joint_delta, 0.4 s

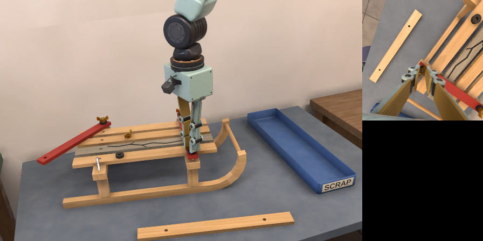R joints -19 33 120 0 27 -68, 641 209 193, 0 -1 -100, 100 -5 0, 17. Torso joints 146. Base. Camera -97 773 764, 72 -52 -47, -61 -79 -5

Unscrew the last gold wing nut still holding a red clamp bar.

R501500500505501117498 B500500500
